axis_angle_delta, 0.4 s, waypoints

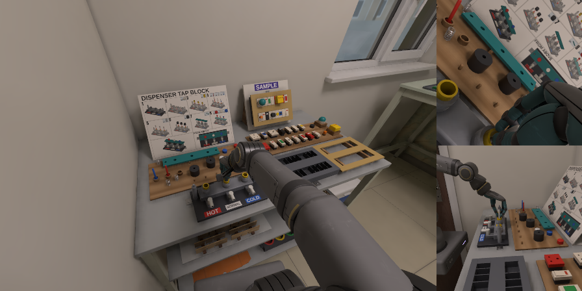R 408 37 85, 0 0 -100, 99 17 0, 1, tips 13 33 105, 18 46 105, 3 48 106. Camera 24 142 539, 77 -15 -62, -20 -98 0

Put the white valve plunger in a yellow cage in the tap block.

position: 0.0 0.1 2.9; rotation: 0.06 0.02 1.00 0.6; gripper: 1.2; thumb: 0.0 -0.7 0.0; index: 0.0 0.7 0.0; middle: 0.0 0.6 0.0
